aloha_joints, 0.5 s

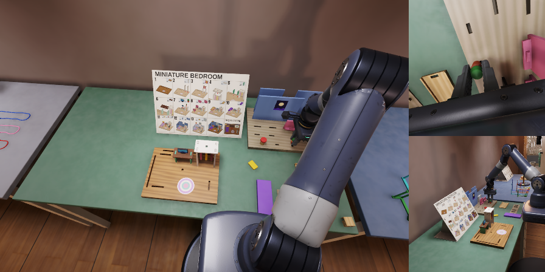R joints 23 56 79 0 44 67, 522 -194 70, 0 0 -100, 100 0 0, 20. Torso joints 573. Base. Head 5 55. Camera 14 159 787, 57 5 -82, 10 -100 0
[0.397, 0.981, 1.385, 0.001, 0.775, 1.173, 0.18, 0.573, 0.000, 0.000, 0.000, 0.095, 0.964]

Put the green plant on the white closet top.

[0.210, 0.732, 1.660, 0.001, 0.750, 1.359, 0.00, 0.573, 0.000, 0.000, 0.000, 0.095, 0.963]
